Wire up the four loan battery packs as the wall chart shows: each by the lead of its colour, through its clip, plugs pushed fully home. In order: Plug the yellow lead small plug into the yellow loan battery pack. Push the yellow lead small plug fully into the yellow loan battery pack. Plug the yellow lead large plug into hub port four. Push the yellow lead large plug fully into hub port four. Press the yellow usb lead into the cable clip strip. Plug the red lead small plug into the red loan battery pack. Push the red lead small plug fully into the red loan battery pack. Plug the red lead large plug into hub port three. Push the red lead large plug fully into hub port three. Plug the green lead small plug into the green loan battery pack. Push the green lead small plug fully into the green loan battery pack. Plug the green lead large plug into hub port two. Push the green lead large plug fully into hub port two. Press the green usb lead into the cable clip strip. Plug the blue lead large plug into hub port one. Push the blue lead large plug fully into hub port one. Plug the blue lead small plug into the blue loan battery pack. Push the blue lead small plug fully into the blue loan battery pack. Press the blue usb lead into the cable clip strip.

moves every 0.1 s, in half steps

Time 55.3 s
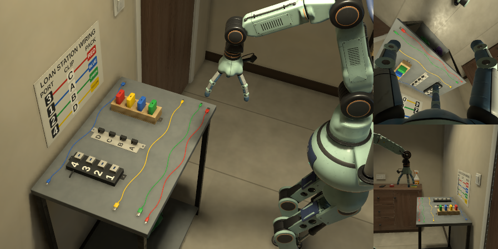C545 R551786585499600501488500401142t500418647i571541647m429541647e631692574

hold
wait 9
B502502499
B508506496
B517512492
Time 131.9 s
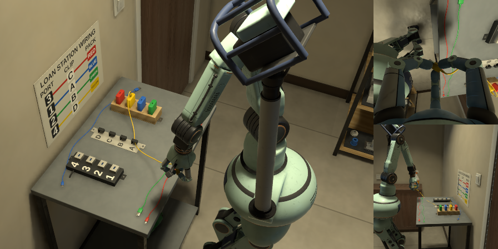C545 R508823513492599512444486582015t500484631i514506632m486506632e554689529

R505508487
R504508489
R504508489
R505508487
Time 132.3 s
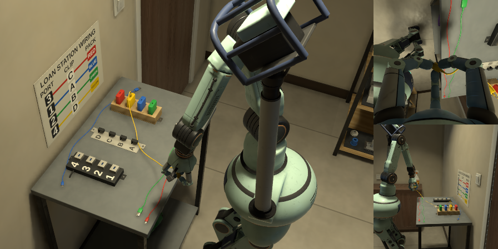C545 R509825510492599512444486582015t500484631i514506632m486506632e552690528

R505508487
R504508489
R504508489
R502508488
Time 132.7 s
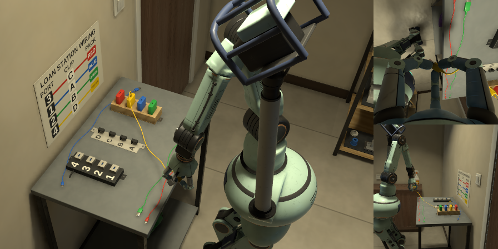C545 R510827507492599512444486582015t500484631i514506632m486506632e550690526

R502508488
R503506492
hold
hold
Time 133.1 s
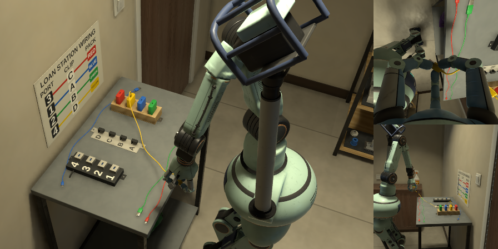C545 R510828506492599512444486582015t500484631i514506632m486506632e549691524

hold
hold
hold
hold
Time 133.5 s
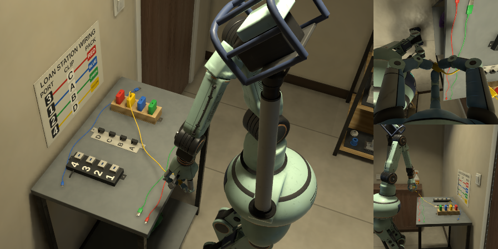C545 R510828506492599512444486582015t500484631i514506632m486506632e549691525

hold
hold
hold
hold
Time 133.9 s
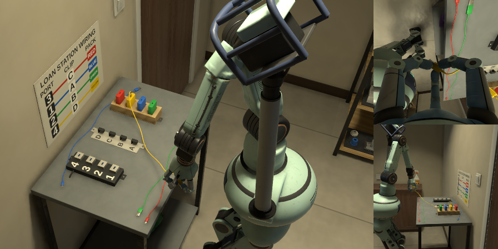C545 R510828506492599512444486582015t500484631i514506632m486506632e549691525

hold
hold
R489474500494508498500
R477446500489516494500
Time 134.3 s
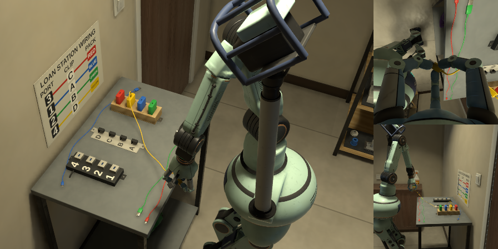C545 R509826506493599510446487583015t500484631i514506632m486506632e550690526

R459424502487522493500
R442412501486526493500
R422420500487530493500
R404440500493528495500
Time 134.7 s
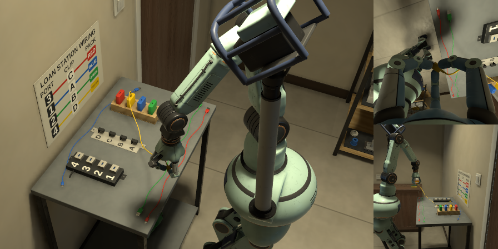C545 R500810506498600502460497592015t500484631i514506632m486506632e557688531

R391454501499526497500
R387466502501526498500
R386472504500526500500
R387476508501524503500
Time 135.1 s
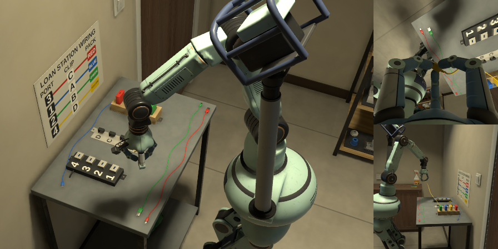C545 R473800506501600500482500598015t500484631i514506632m486506632e543693529

R386478515501524503500
R387484519499524502500
R387490525499524502500
R387492530501522503500
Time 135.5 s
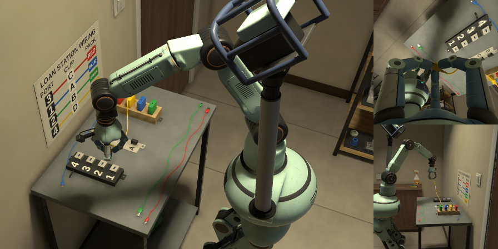C545 R448796511501600500500500600015t500484631i514506632m486506632e527702527

R387494536501520504500
R389496543502518507500
R395498550501516509500
R398500555500512513500
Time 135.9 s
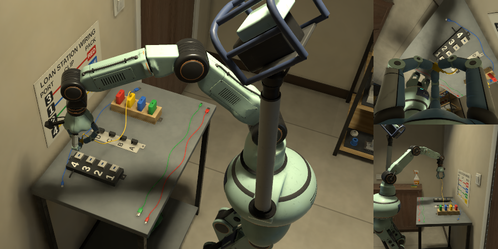C545 R424794520497600500514500599015t500484631i514506632m486506632e510716529

R401502558500508517500
R404502559500506517500
R423500549501506515500
R445502536500504511500
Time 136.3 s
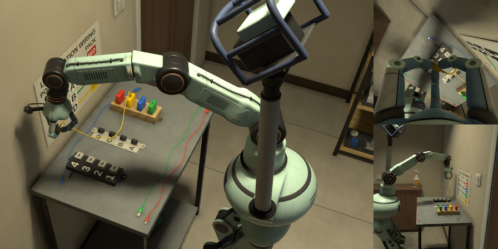C545 R404794532487599500520502598015t500484631i514506632m486506632e499731533

R470500519
R486500510501500504500
R495500502
hold
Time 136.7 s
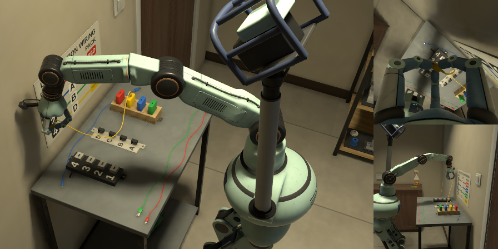C545 R400794535484599500521503598015t500484631i514506632m486506632e496735534

hold
R498486487501500503500
R496474475500500506500
R497470473499500508500
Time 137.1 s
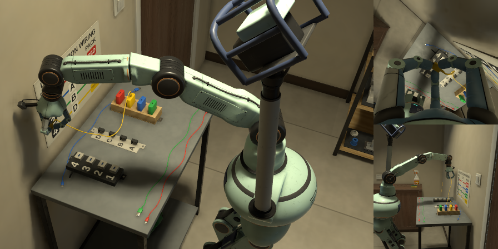C545 R399792532482598500521503598015t500484631i514506632m486506632e497734533

R497474478498500506500
R499484485499500504500
R499492491
hold
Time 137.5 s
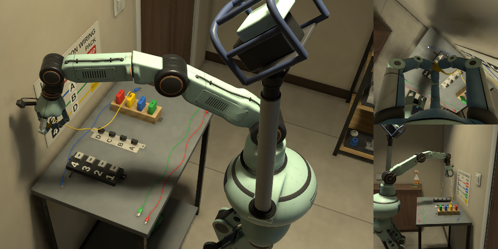C545 R399788529479598500520505598015t500484631i514506632m486506632e499731531

hold
hold
hold
hold
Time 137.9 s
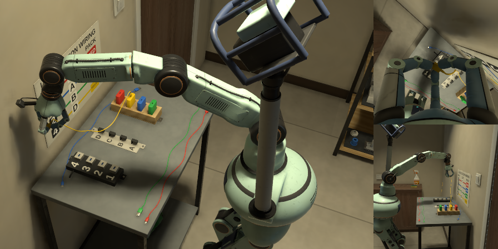C545 R399787529479598500520505598015t500484631i514506632m486506632e499731531

hold
hold
hold
hold
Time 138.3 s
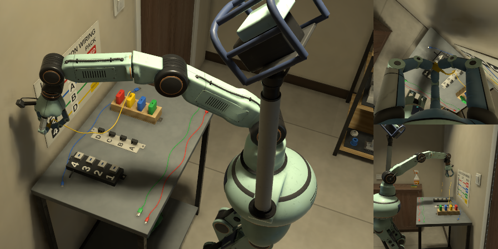C545 R399787529479598500520505598015t500484631i514506632m486506632e499731531

hold
hold
hold
hold
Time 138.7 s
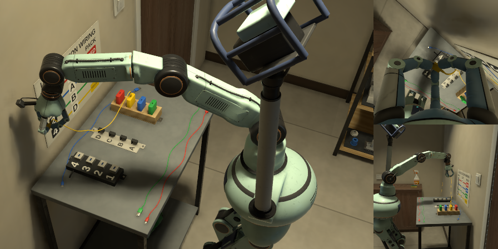C545 R399787529479598500520505598015t500484631i514506632m486506632e499731531

hold
hold
hold
hold
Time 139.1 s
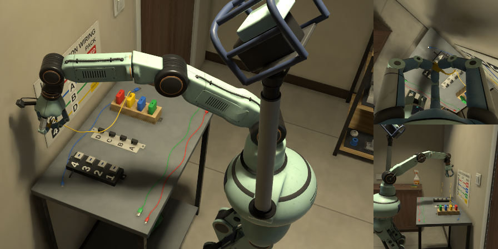C545 R399787529479598500520505598015t500484631i514506632m486506632e499731531

hold
hold
R508504501
R518510504
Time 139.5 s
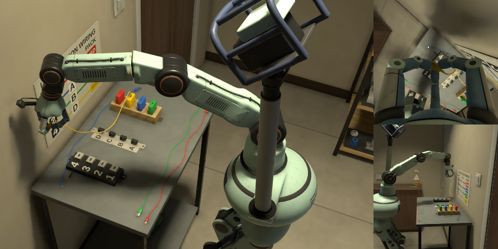C545 R400788529479598500520505598015t500484631i514506632m486506632e499730531

R522522516
R521532524
R514526520
R509520516501500498500
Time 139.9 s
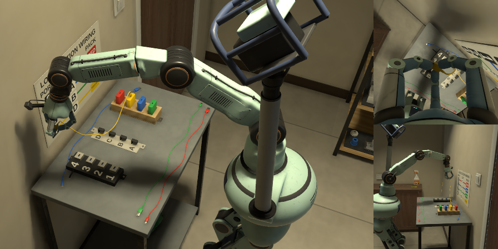C545 R404793532479598500520505598015t500484631i514506632m486506632e503724533

R515538529502504494500
R526562545503506491500
R535578557505510487500
R539580558508512484500
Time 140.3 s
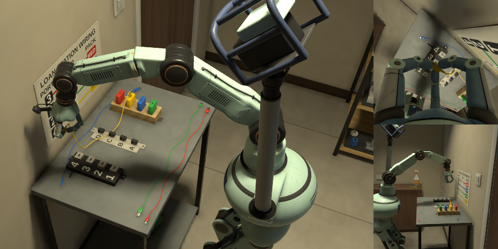C545 R408803540484599502524502597015t500484631i514506632m486506632e503725537

R542582555509514482500
R542584555509514480500
R538584554510512483500
R535586551510512484500
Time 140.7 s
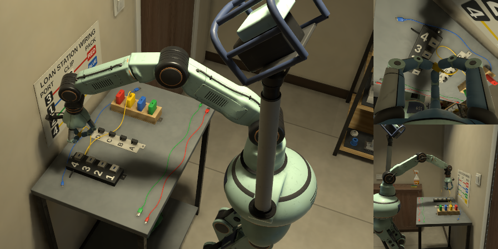C545 R417822552498600509533492594015t500484631i514506632m486506632e499731541

R525576537506508489500
R516566521504504495500
R507550511
R504538506
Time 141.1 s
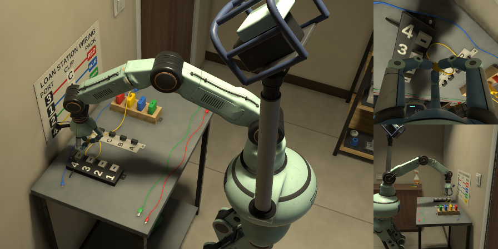C545 R423839560505599513537486592015t500484631i514506632m486506632e496738543

R501528504
R501526503
R499516502
R500508500
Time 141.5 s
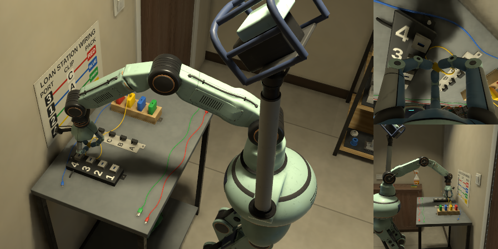C545 R423844560505599513537486592015t500484631i514506632m486506632e495740544

R500502500
hold
hold
R489504500
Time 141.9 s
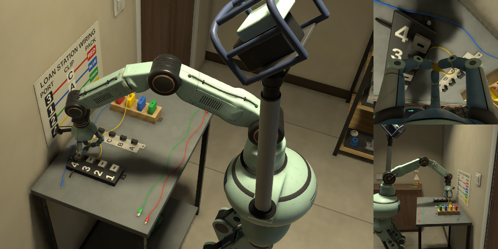C545 R422844561505599513537486592015t500484631i514506632m486506632e494740544

R477508500
R475518499
R481524500m503500499
R489522500i497500499
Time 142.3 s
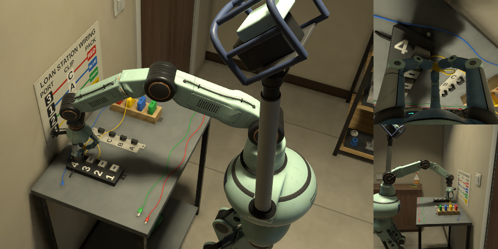C545 R418848561506599513537486592015t500484631i514506632m486506632e492747543

R496514501
hold
R500506500
hold
